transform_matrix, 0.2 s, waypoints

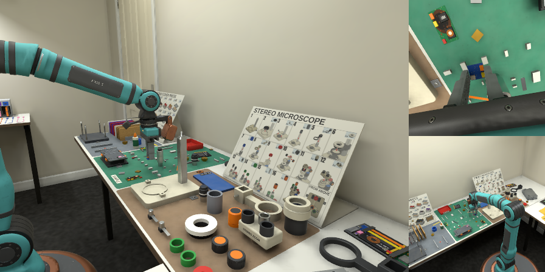R 419 -351 848, 0 -1 -100, 76 65 0, 25. Base. Camera -507 -795 1182, 94 22 -24, 23 -97 0
matrix: -0.648 0.762 0.000 0.419 0.762 0.648 -0.005 -0.351 -0.004 -0.004 -1.000 0.848; gripper: 0.025
base: 0.000 0.000 0.000

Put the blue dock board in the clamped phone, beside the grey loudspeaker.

matrix: -0.684 0.730 0.000 0.422 0.730 0.684 0.001 -0.260 0.001 0.001 -1.000 0.847; gripper: 0.023
